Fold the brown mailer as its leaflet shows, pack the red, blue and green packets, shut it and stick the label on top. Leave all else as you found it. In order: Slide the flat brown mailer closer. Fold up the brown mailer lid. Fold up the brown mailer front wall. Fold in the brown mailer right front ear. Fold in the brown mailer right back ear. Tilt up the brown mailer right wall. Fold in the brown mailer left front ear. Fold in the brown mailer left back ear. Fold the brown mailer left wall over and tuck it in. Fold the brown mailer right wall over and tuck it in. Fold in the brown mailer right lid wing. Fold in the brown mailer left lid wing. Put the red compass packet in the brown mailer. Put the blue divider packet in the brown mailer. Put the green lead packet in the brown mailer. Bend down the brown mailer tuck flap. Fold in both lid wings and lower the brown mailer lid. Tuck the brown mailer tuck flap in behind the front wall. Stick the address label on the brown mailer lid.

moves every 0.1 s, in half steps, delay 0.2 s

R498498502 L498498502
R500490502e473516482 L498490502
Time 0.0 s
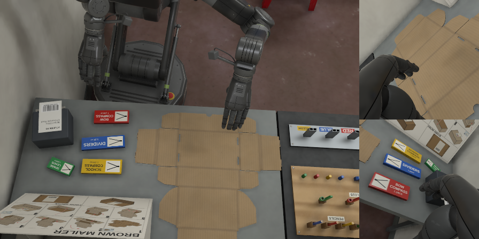C566 R449755412500600500479500402096t515488623i521606624m504606625r487607622l472604602e401650449 L556760376500600500521500598096t515512623i521394624m504394625r487393622l472396602e586753461

R500476502498500500500e433542457 L498474502498500500500e506472506
R498462502e412562443 L498456502e507452509
R492500499500500500500 L492498499e500502500
L492486499498500500500e496506498
hold
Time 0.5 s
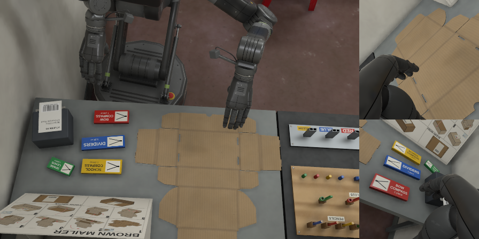C566 R450753413499600500479499402096t515488623i521606624m504606625r487607622l472604602e396653446 L556760377500600501521499598096t515512623i521394624m504394625r487393622l472396602e587750461

hold
hold
hold
B499503501
B497510503
R498500500 B495519505
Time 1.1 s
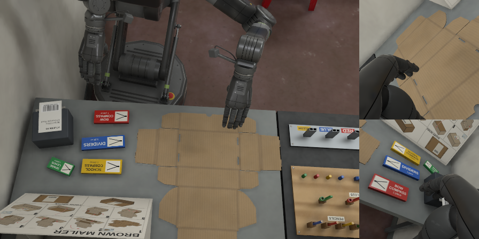C566 R450753412499600499479499402096t515488623i521606624m504606625r487607622l472604602e396652446 L556758377500600499521501598096t515512623i521394624m504394625r487393622l472396602e586751461

B492527508
B489536511
B487543513
B486549514
B485553515
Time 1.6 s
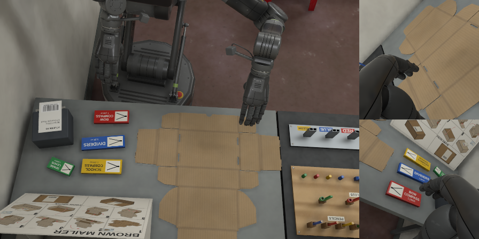C566 R465753412499600499482499402096t515488623i521606624m504606625r487607622l472604602e409652446 L573758380500600499519500598096t515512623i521394624m504394625r487393622l472396602e598751465

B483556517
B483558517
B483558517
B483557517
B483555517
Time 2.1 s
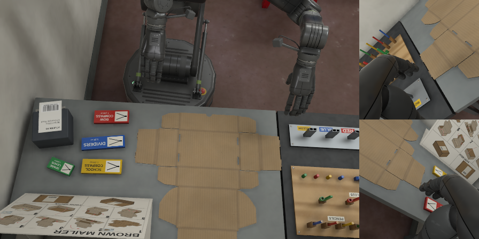C566 R502753415499600499488499401096t515488623i521606624m504606625r487607622l472604602e442652445 L611758389500600499513501599096t515512623i521394624m504394625r487393622l472396602e630751475

B485550515
B487545513
B489539511
B491532509
B494523507
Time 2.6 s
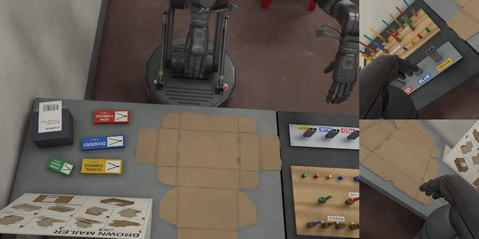C566 R535753420499600499494499400096t515488623i521606624m504606625r487607622l472604602e475652447 L646758401500600499507501600096t515512623i521394624m504394625r487393622l472396602e661751487

B496515505
hold
hold
hold
Lt505497501i500497499m500499500 B500501500
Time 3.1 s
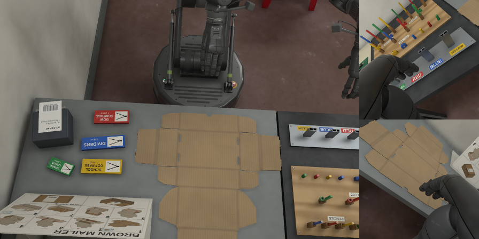C566 R546753422499600499495499400096t515488623i521606624m504606625r487607622l472604602e487652447 L657758404500600499505501600096t515512623i521394624m504394625r487393622l472396602e673751493

Lt534476501i501487494m500492499r500497499
Lt557446489i503478488m500478495r499488496l498496497
Lt553420469i505468477m500465486r497475488l494493495
Lt516411454i505474479m500468484r496472484l491487489
Lt486433461i503484485m500480486r497480486l490484486
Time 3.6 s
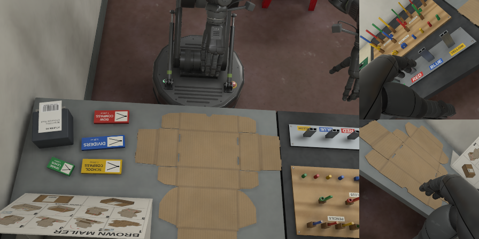C566 R546753422499600499496499400096t515488623i521606624m504606625r487607622l472604602e488652447 L657758404500600499505501600085t561479621i523379617m504379623r487385619l471395602e673751493

Lt477463478i501495495m500490491r498490491l493489489
Li500497496m501492492r499494494l496494493
Lt493495498m501495495r499494493l499497496
Rt500512502i501509497m500486501r500491501l500491505 Li500497496m500497497l500498498
Rt498520503i502507497m500483501r499483503l497487506 Li500499498l499495494
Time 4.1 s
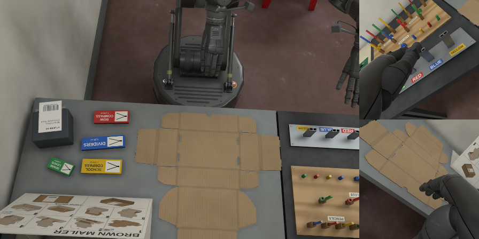C566 R546753422499600499495499400096t515488623i521606624m504606625r487607622l472604602e488652447 L657758404500600499505501600029t559398575i527358600m504350605r483360602l461382591e673751493

Rt498536503i503507497m499485502r497483503l496485506 Lt501500499l499496495
Rt500538499i502507497m499484499r497483501l497485505 Lt500500499
Rt504540493m500484498r498483500l498485503
Rt506538487i501506496m501484497r500484499l499485502
Rt507535482i501506496m501485496r502484498l501485501
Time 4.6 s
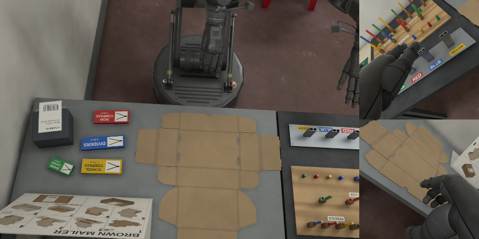C566 R546753422499600499495499400064t513521627i524613621m503587627r485588625l468588609e488652447 L657758404500600499505501600030t556396574i527357596m504347602r483355597l461379588e673751493

Rt507531477i501507495m501485495r502484497l503486500
Rt507527475i501511493m501486494r502485496l505487499
Rt505518479i501511492m501486493r502485495l505487498
Ri501511491m500487492r502486494l505487497
Ri501509492m500488492r502486493l505488496
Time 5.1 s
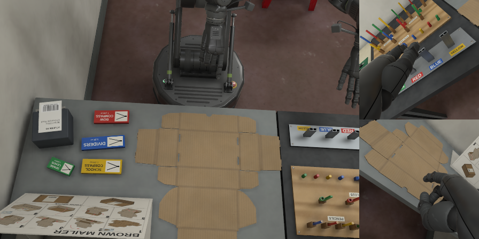C566 R546753422499600499495499400004t523574600i525624614m505562620r486562621l470564611e488652447 L657758404500600499505501600030t556396574i527357596m504347602r483355597l461379588e673751493

Ri501510491m500488491r502487492l505488495
Rt504499500i501509491m500489491r502488491l505488494
Rt505499500m500490490r501488490l504488494
R496498502t505499499i500504495m500491489r501489490l505489493
Rt505499500i500504495m500492489r501490489l507490493
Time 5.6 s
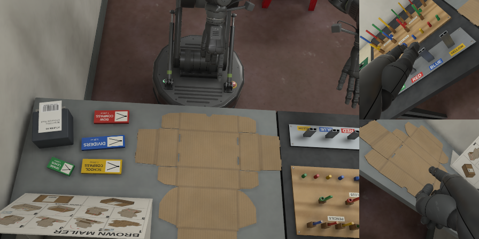C566 R546753422499600499495499400000t527584588i527641600m505542607r490540610l476546606e488652447 L657758404500600499505501600030t556396574i527357596m504347602r483355597l461379588e673751493

Rt505499499m500493489r502491489l507491492
R498498502t498500500m500494488r501493489l506495494
Rt495501501m501496490r501495491l505498495
R496498500t494501501m501498492r500498493l503499496 L496498498
R481504485504498500500t496500500m500500494r500499494l504499496e469518486 L479502486504502500500
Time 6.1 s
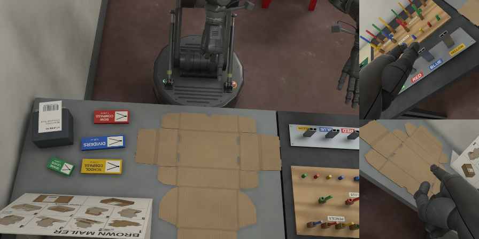C566 R546753422499600499495499400000t533583587i527645595m505529587r492524592l481531595e488652447 L657758404500600499505501600030t556396574i527357596m504347602r483355597l461379588e673751493

R464510467508496501500t497500500m500501495r500500494l504499496e434540471 L460506469508504499500
R444518446512494499500t497500500m500502495r500500494l504499496e402560466 L440512449512506497500
R429524432516492499500m500502496r500500495l504499496e399562478 L424516438516508497500e489480409
R424526424518490501500m500502496r500500495l504500496 L417518432518508497500e462504389
R424524422518490501500m500502496r500501495l504500496e422552496 L413518427518510497500e439518379
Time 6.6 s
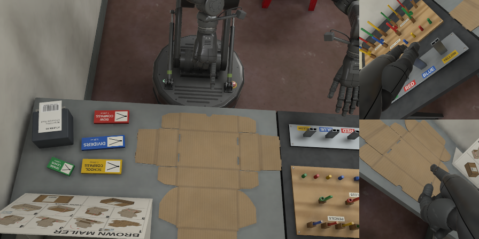C566 R537756414499600506499506400000t527583588i527645595m506530578r492524583l482529589e475660443 L648761397501600507509493599030t556396574i527357596m504347602r483355597l461379588e675746485

R420524422518490501500m500502496r500501495l503500496e422564496 L411516427518510497500
R418528424518490501500m500503496r499501495l503500496e434568495 L407518427518510495500
R418528422518490501500m500503496r499501495l503500496e446570494 L407516427518510495500
R420526422518490501500m500503496r499502496l503500495e461570491 L409516429518512495500
R420526424518490501500m500503497r499502496l503500495e479558488 L419522436514510497500
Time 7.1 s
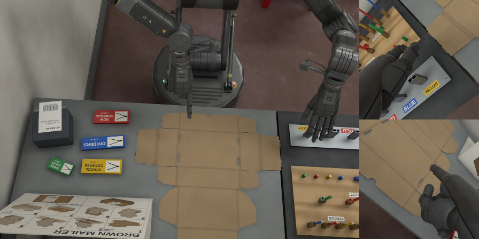C566 R517763394496597523507523403000t526583588i527645595m506533571r492525575l483528584e454675441 L625766378506597525516475595030t556396574i527357596m504347602r483355597l461379588e659748454

R422526424518488501500m500503497r499502496l502500495 L424528442512506499500
R425528428514490501500m500503497r499502496l502500495 L434532447508504499500
R431530435512492501500m500503497r500503496l502500495 L438534451506504498500
R436530441508494501500r500503497l502500495 L445534458504504498500
R442530445506496500500r500503497l502500495 L455528464504502500500l500501500
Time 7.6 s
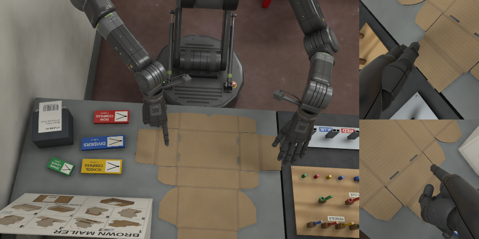C566 R496771374493592538515539409000t526583588i527645595m506538566r491528568l483527578e449691438 L605773362510592537522462590030t556396574i527357596m504347602r483355597l461379588e637745434

R446530448506496502500r499503497l501501496 L472516478502502500500
R452528450504496502500r499503497l501501496 L489506491
R466520467502498500500r499503497l501501496 L498500500l499496495
R479510482502498500500r499503497l501501496
Rr499503497l501501496 Ll499496495
